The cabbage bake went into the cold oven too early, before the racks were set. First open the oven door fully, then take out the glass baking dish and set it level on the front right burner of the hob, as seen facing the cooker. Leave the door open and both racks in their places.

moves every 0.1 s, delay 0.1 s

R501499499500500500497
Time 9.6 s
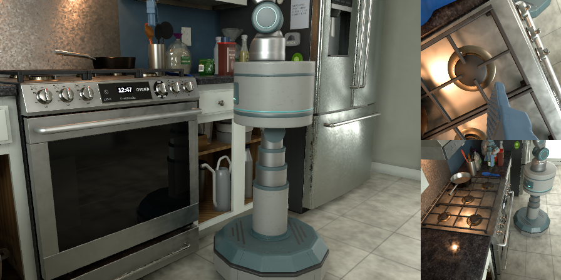C512 R434458672501600500499500400090e521361650

R503499497
R506500493501499501493
R512502486503498502500
R517505479505496502497
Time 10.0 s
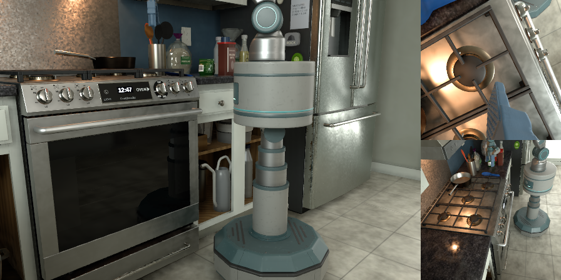C512 R436459669500600502500502400083e524360648

R523507471507495502500
R528509464508494503496
R532510459508493504500
R534511457508493504497
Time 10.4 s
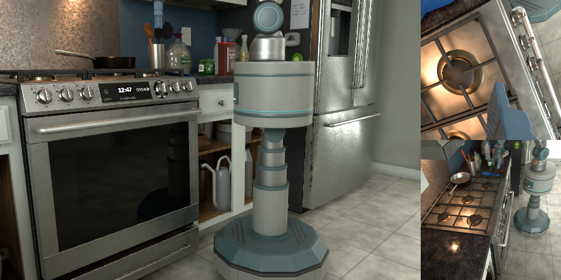C512 R446462655495599513508513401076e535356642

R534511456509493503500
R534511456509493503497
R534511456509492503500
R535512457508492503500
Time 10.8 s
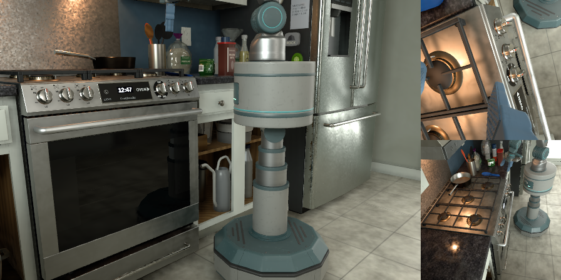C512 R460467637488596525517527405070e546353637

R532515460508492503500
R527519464508493503496
R520527470508493503500
R513535476508493503500
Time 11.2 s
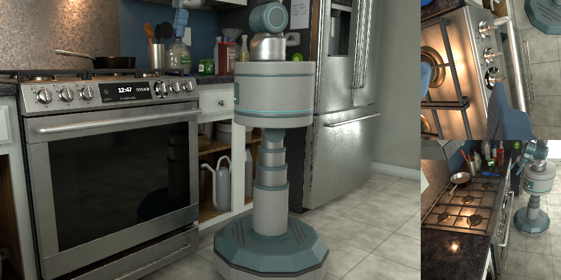C512 R470475622479591536525540412066e547354633

R507543484509493503500
R501549490509493503496
R497553493509492504500
R496555495508492504500
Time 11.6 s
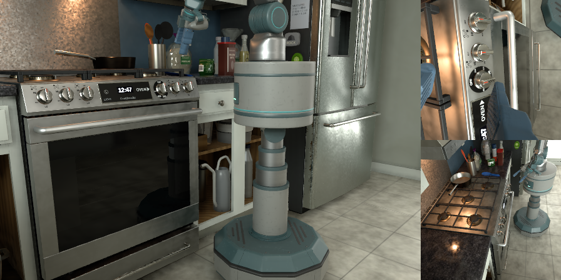C512 R471495617471584546532554422062e530360617

R495555495508492504500
R495554495508493504496
R495554495509493504500
R495554495509492504500
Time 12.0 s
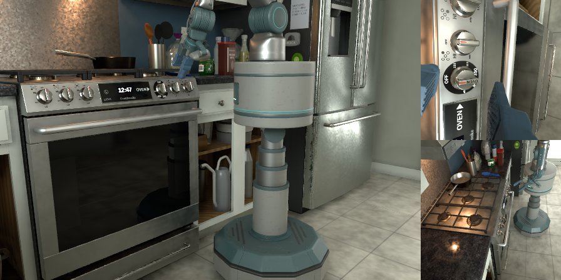C512 R468518614461576552536565433058e511377596

R495555495509492504500
R494554495508492504497
R495553495508492504500
R495552495508492504500
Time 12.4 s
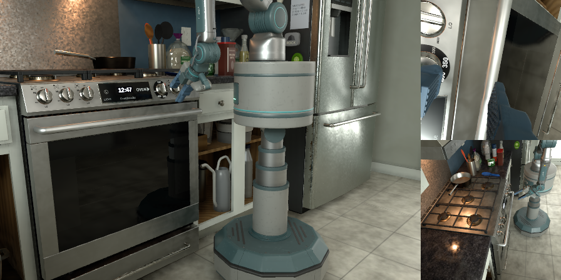C512 R466541612452566557540575447055e499403577

R496546495507493504500
R496538496506495503500
R497527497504496502500
R499518499503497501500
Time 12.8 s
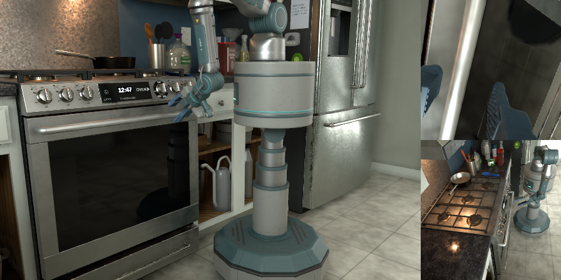C512 R464558610444559559540581457055e496425567

R500509500501498501500
R500503500
hold
hold
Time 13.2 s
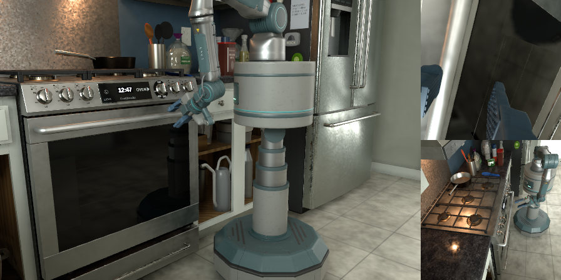C512 R464561610443558559540582459055e496429565

R501499501500500500500
hold
R501498500
R501493500e500494500
R501484501e500486500
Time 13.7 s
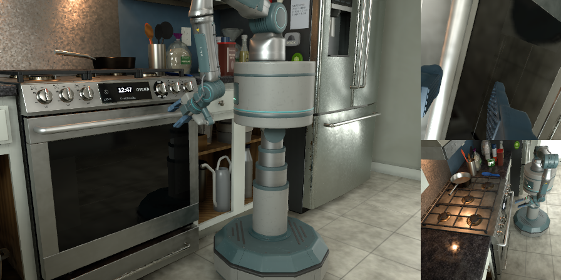C512 R464560610443557559540582459055e496428565

R500476501e499478501
R500473501e500475501
R501475501e500476501
R501479501e500481500
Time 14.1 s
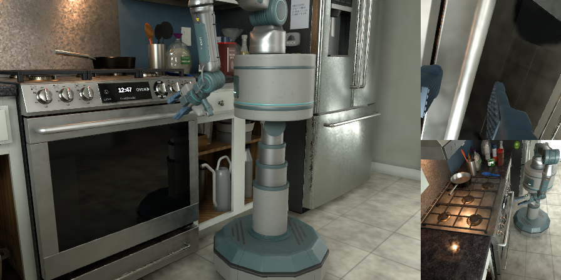C512 R464550610443557559540582459055e496418566

R501487501e499489499
hold
hold
hold
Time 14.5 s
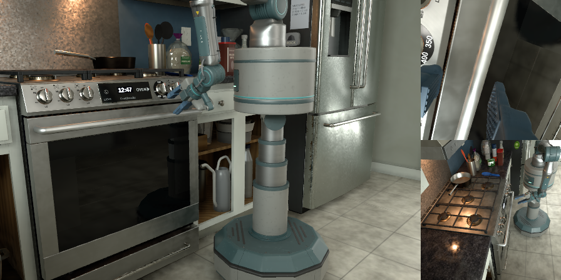C512 R464547610443557559540582459055e496415566

hold
R500499501
R497501504
R493505508
R487510515
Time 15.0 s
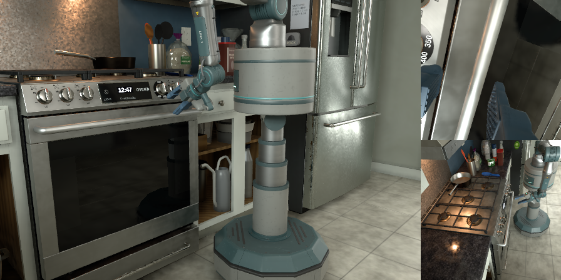C512 R463548610443557559540582459055e494416567

R482514520500499500500
R480516523
R480515521
R484512518
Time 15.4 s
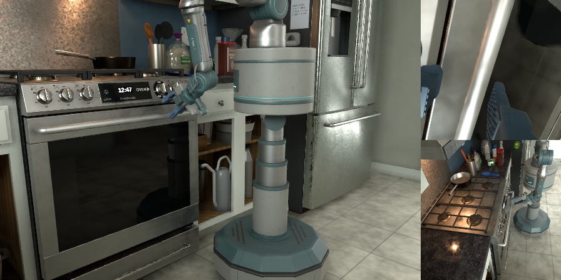C512 R455554618443558559541582459055e484423575

R487509514
R492505510
R495502506
R497500504500500501460
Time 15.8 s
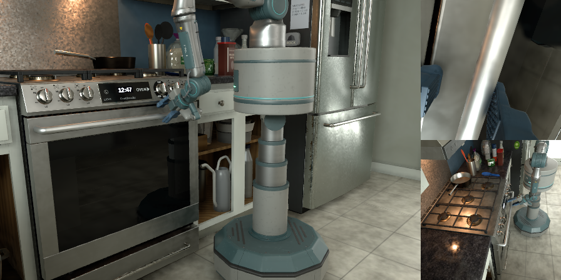C512 R451558623443558558541582459055e480426579

R498500503500500501460
R499499502500499501460
R500498502500499500460
R500498502500500500479
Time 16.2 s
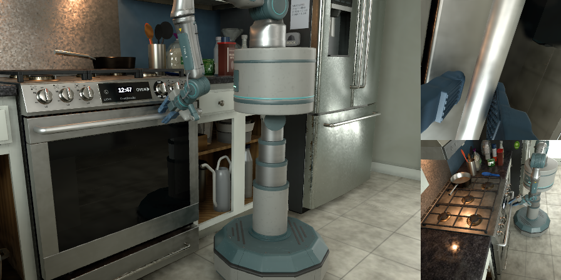C512 R450559623442557558540582459021e479427580

hold
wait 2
R503498499
R506499496
R514500488
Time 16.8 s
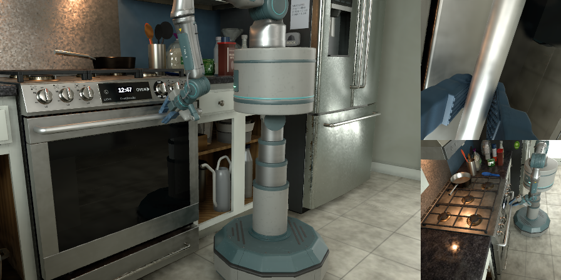C512 R450559623442557558540582459021e480427579

R523503479
R532507469
R537510465
R540513462
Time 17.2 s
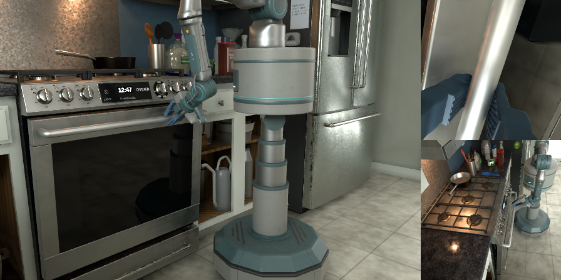C512 R460561614442556559540583460022e490430567

R540515462
R540518462
R539519463
R538522463
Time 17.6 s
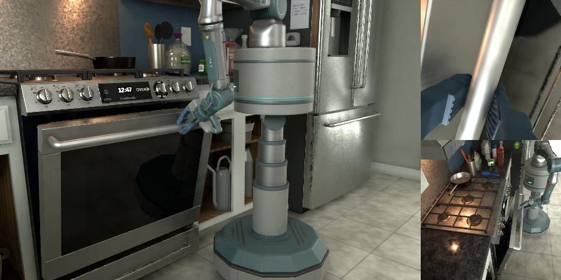C512 R474568599442556559540583460022e508437553

R537523465
R537525465
R536527466
R535529466
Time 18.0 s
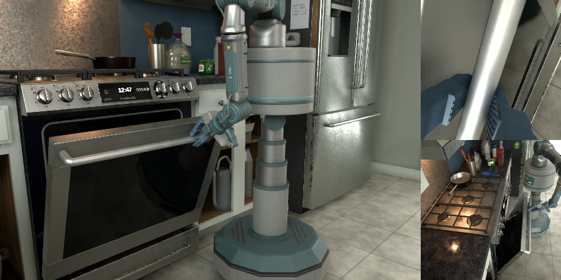C512 R488578585442556559539583460021e525447545

R534530468
R531529471500499500500
R527526475500499501500
R520520481500500501500
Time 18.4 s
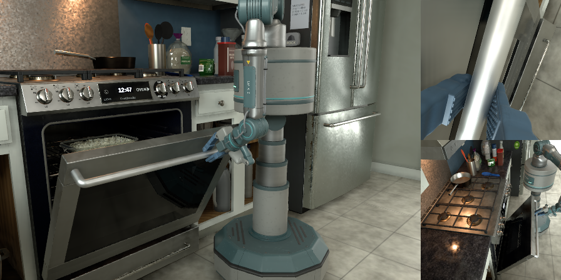C512 R499590574441554560538584461021e539460542

R514512488500500500500
R508505493
hold
hold
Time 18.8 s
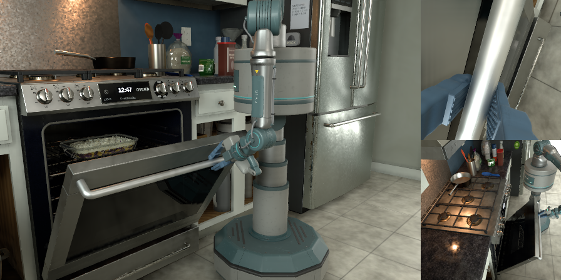C512 R502594571441554560538584462021e543465542

R503498499
R501499501500500500500
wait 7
R500499501500500500510
hold
R500499501500500500513
R502498499
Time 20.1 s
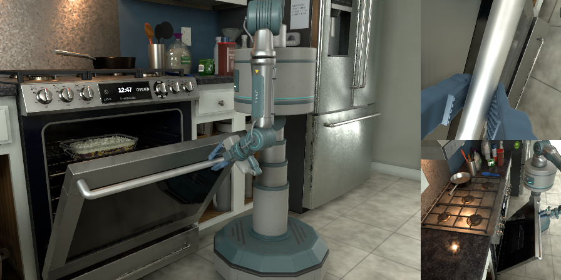C512 R502594571441554560538584462034e542465543

R505497497
R510492492499500500500
R515487487
R519480481
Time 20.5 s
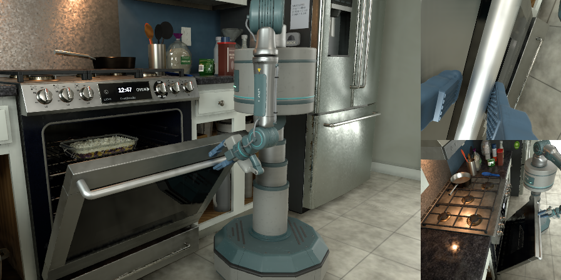C512 R505592568441554560538584461034e546462541

R522475478
R517469484499500499500
R506465496498500498500
R491462511497500497500
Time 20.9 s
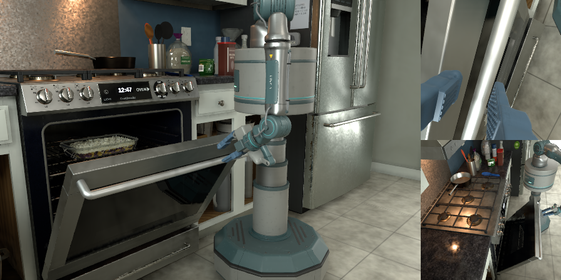C512 R511580561441556559539583460034e551450539

R480461521497500496500
R474460527497500496500
R472459529496501496500
R473465529496501496500
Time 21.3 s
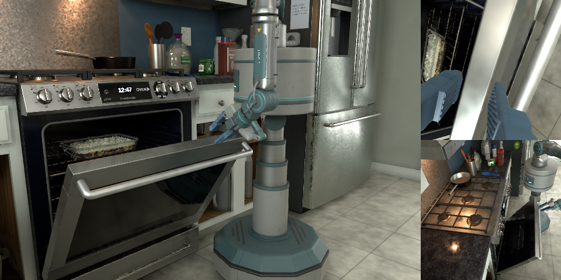C512 R502564571445563555544578456034e539429541

R474474528495500496500
R477491525495500495500
R480510521494500494500
R488526513493500494500
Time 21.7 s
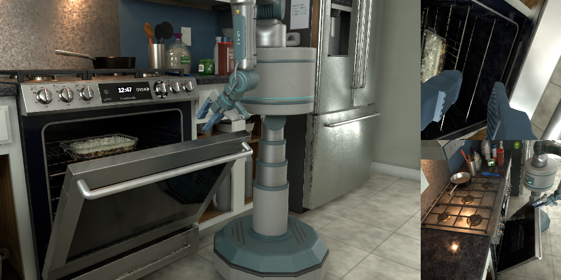C512 R492560581451571550550570450034e524419547

R498534504493500494500
R510535492495500495500
R519533482496500496500
R526534474
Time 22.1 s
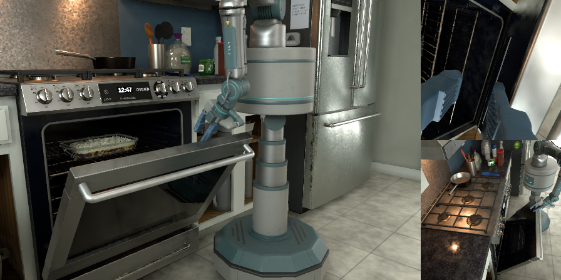C512 R494574579456578545555562444034e521429547

R529534471
R530536471498500499500
R529537472497500498500
R528539473497499497500
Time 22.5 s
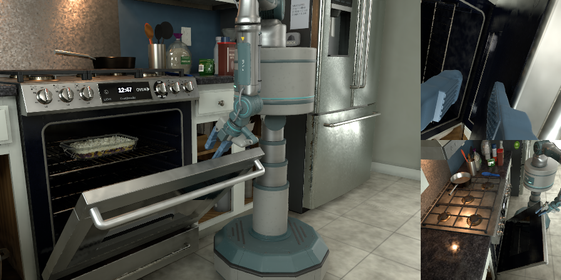C512 R505589568457579543556561443034e534442542

R527540473496499496500
R526542475496500496500
R525542476495500496500
R524544477495500496500
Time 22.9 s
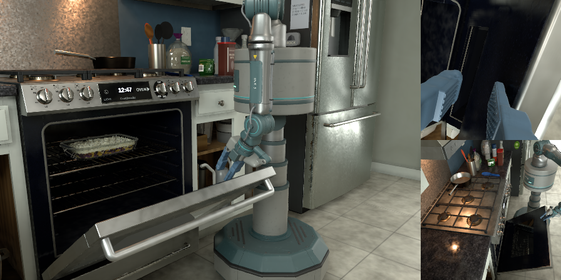C512 R516606557461583540558555441034e543457541

R522544479495500496500
R520545480496500496500
R518544482496499497500
R516540484496499497500
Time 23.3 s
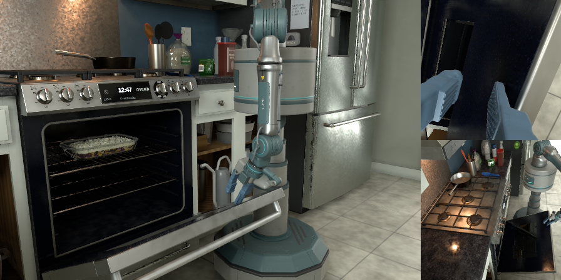C512 R524625549466587535561549438034e549475545

R513534488496500497500
R509526491497500497500
R506518495
R504511497498500499500
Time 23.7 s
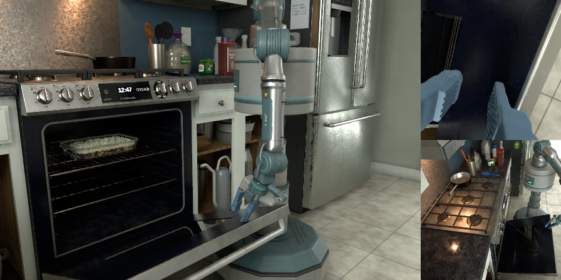C512 R528637545469589532563545437034e551487550

R503506498
R501503499
hold
hold
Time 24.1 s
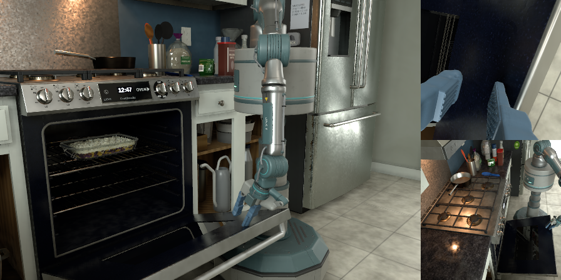C512 R528639544469590531563544436034e551489551

R500499501
R500501501
R500508501e500510501
R500517501e500519501
R500525502e500528502
R500528502e501531504
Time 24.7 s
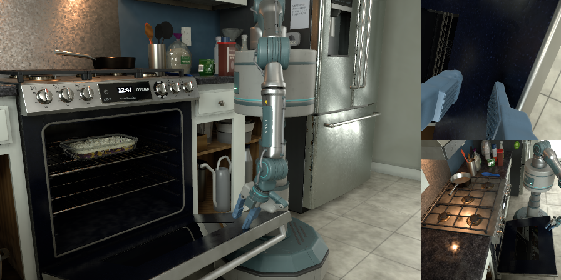C512 R528644544469590531563544436034e551496551

R500526501e501530504
R500522501e500525502
R500518500e500520500
R500517501e500518498
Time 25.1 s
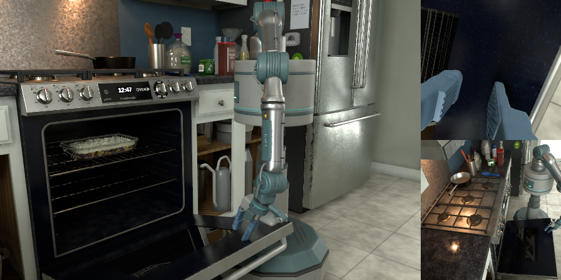C512 R528654544469590531563544436034e551506552

R500511501e500512496
hold
hold
hold
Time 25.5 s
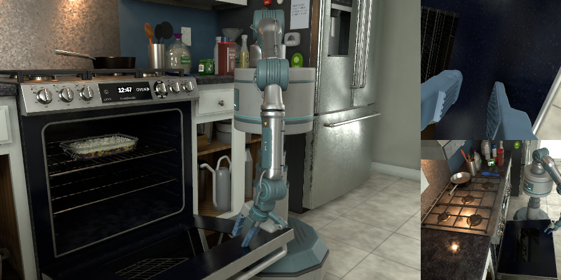C512 R528658544469590531563544436034e551508550

hold
hold
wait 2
R500500501
hold
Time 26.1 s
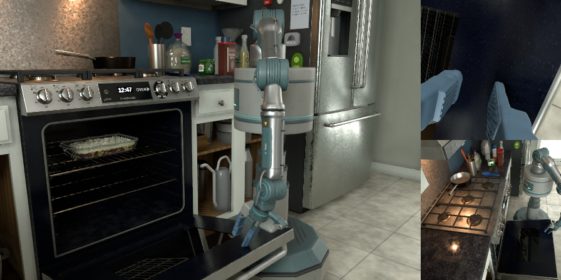C512 R528658544469590531563544436034e551509551

R501501501
R501502500e501504500
R501503500
R500503500
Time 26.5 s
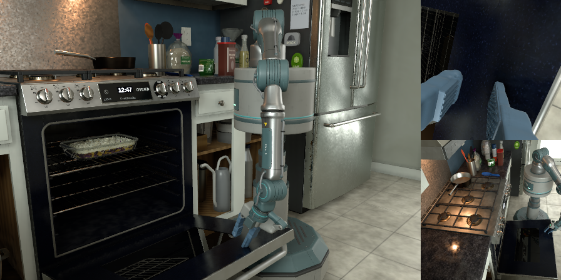C512 R529659544469590531563544436034e551510551

R500503501e500505501
R500504501e500506500
R500504501e500506500
R500504500e500506501
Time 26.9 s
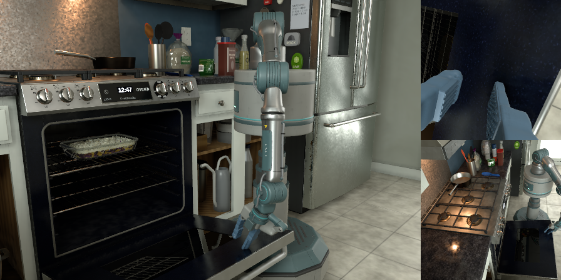C512 R529661544469590531563544436034e551512551

R500504500e500507501
R500505501e500507501
R500505501e500507501
R500505501e500507501
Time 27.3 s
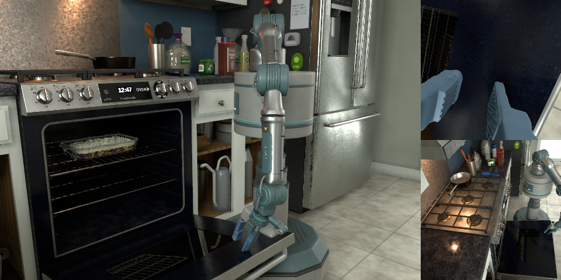C512 R529663544469590531563544436034e551514551

R500504501e500507501
R500504501e500506501
R500504501e500507501
R500504501e500507501
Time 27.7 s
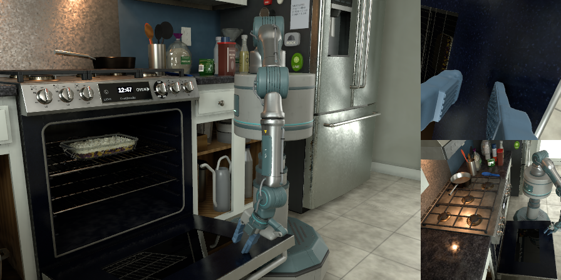C512 R529665544469590531563544436034e551516551

R500504500e500506501
R500503500e500506501
R500503501e500505501
R500502501e500505501
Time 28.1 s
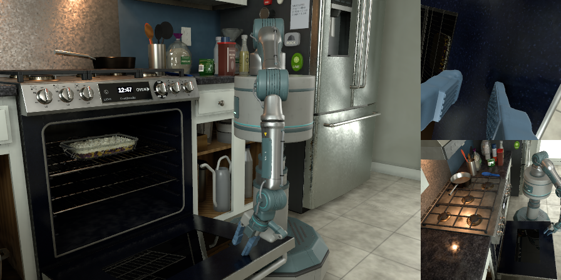C512 R528667544469590531563544436034e551518551

R500502501e500505501
R500501500e500504501
R500501500e500503501
hold
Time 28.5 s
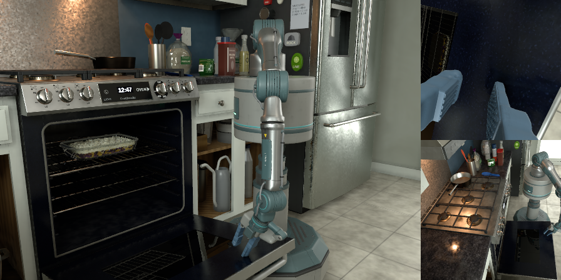C512 R528668544469590531563544436034e551519551

hold
hold
R499495502
R496491505500500500505
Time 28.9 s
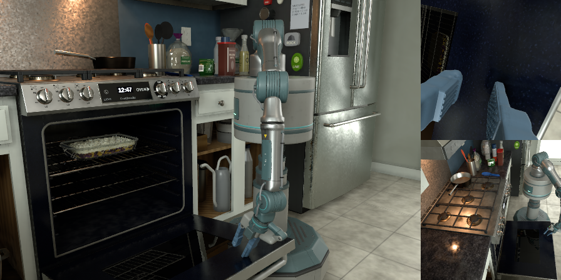C512 R528668545469590531563544436034e551518550

R491484507501500501500
R485479510501500502510
R477472514502500502500
R469468518503500503505
